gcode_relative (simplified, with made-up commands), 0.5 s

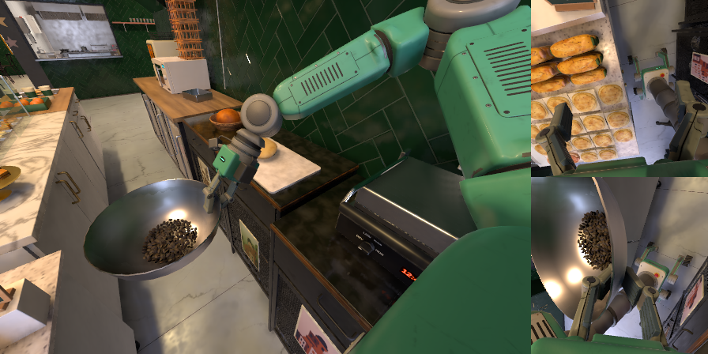R 425 -136 1127, 0 62 -78, 0 -78 -62, 3. L 456 278 1216, 0 0 -100, 0 -100 0, 116. Base. Head -36 36. Camera 114 -51 1429, 65 -48 -59, -59 -81 0

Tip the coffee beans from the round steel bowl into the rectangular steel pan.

T1 G91 G1 X0.0 Y0.0 Z0.0 A0.0 B0.0 C0.0 S0.0
M100 (base) 151.7 0.0 0.0
